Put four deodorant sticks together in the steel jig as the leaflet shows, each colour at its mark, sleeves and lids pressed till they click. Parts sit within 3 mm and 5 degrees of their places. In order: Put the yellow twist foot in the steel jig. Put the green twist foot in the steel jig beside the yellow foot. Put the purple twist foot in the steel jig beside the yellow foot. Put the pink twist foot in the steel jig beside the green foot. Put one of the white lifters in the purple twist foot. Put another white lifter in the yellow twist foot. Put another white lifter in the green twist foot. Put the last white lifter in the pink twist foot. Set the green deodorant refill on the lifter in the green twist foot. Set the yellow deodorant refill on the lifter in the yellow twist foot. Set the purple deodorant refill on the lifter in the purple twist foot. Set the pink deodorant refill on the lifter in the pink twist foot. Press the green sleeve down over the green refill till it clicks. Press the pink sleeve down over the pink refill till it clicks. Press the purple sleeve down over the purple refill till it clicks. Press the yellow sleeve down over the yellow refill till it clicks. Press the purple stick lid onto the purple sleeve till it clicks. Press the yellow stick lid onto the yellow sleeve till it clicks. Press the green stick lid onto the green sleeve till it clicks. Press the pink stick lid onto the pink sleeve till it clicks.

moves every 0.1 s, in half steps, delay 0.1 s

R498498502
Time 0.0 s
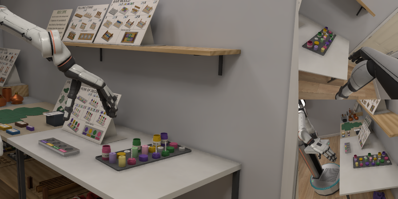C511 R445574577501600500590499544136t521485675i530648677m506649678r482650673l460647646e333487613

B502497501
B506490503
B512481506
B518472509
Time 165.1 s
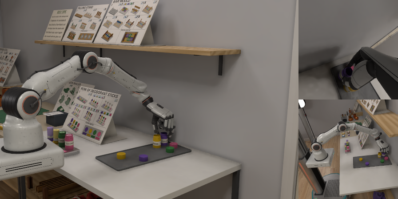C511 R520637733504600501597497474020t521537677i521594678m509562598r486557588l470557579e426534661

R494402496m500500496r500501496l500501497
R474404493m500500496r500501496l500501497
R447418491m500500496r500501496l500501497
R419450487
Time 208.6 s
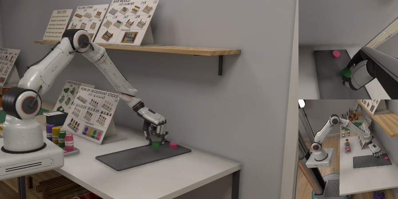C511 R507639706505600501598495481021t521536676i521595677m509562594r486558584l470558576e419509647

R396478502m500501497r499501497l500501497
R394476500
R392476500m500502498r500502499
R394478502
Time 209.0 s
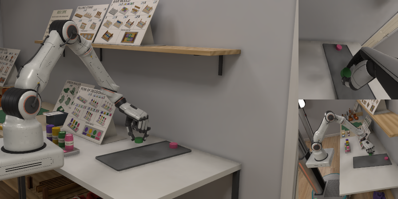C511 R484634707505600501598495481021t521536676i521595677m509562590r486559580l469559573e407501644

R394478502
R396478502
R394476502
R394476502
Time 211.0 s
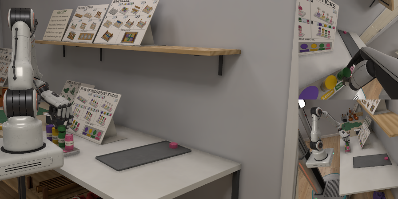C511 R386621711503600500598497480022t521536676i521595677m509564589r486560580l469559572e367490636

R500500500
hold
hold
hold
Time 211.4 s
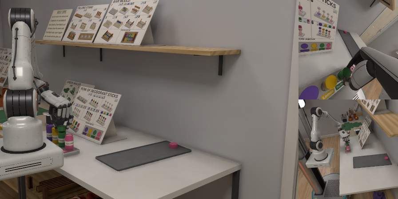C511 R386621711502600500598498480022t521536676i521595677m509564589r486560580l469559572e368490636

R502504498502500498500t502524494i504478494r499501499
R502512496t503530492i505472492
R502516496500500498500t503531491i505472491
R502514498i504471491
R502516500
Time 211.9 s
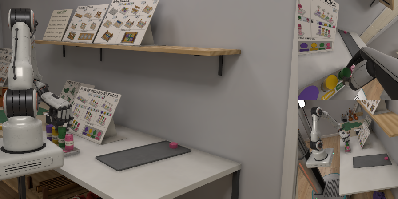C511 R386624710504600500598496480021t521537676i522595678m509564589r485561579l469559572e367491638

R502518498
R500516498
R500512498
R502512498
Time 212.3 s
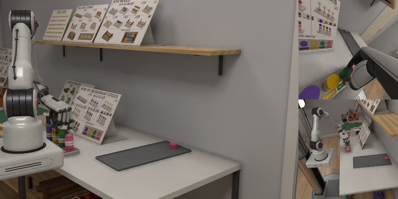C511 R386627711504600500598496480021t520537676i522595678m509564589r485561579l469559572e366492640

hold
R502510498
hold
Rt504523494i503477494
R504504498t501508498i501492498
R504498498t500499500i500501500l500500501
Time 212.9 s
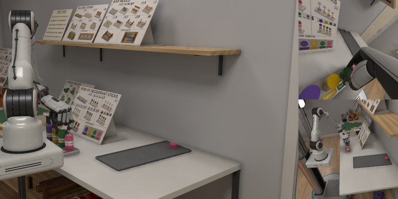C511 R386627711504600501598496480022t520537676i521596678m509564589r485561579l469559572e367492640

Rt500499500i500501500l500500501
Rt500499500i500502500l501500500
R502498500t500498500i500502500l501500500
Rt500495500i500505500m500499503r500499502l501499501
R502496498t501495500i500505500m500499508r500500505l500500504
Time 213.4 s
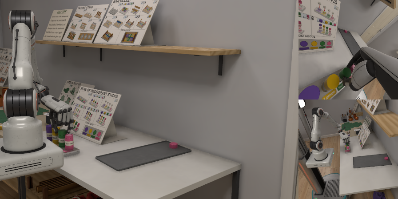C511 R387627711504600500598496480026t519534676i521598678m509564589r485561579l469559572e367492640

R502490498t502497500m500497511r500498505l500499506
R502470498m500498510r500498509l502496506
R510450497m500500508r500499506l501497507
R542450496r500501505
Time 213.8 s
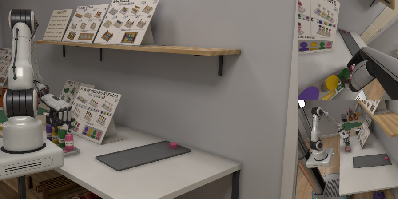C511 R387622711504600501598496480031t521530676i521603678m509561601r485558588l469556579e368490636

R576464496r500500503l501500502
R598484495500502500500m500500502l501500502
R606502492r500499502l501500502
R606514492r500499502
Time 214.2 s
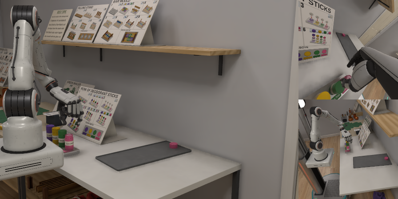C511 R401616710503600501598497480032t521530676i521603678m509562604r486558591l470555583e373488632

R606516494
R606516494
R606514494502502496500
R608514496
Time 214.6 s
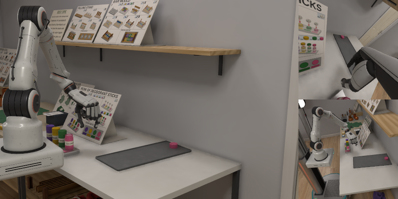C511 R424619709503600500598497480031t521530676i521603678m509561605r486557593l470555585e380488633

R604516498502502498500
R604516500500502498500
R606516502
R607516506502502496500
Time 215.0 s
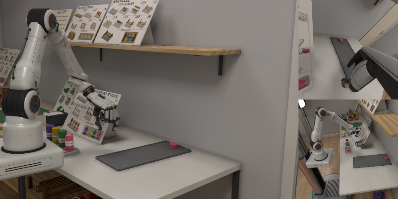C511 R448623709503600500598498478031t521530676i521603678m509561605r486557593l470555585e389491637

R607516508
R605514510502502498500
R605514512
R605514516
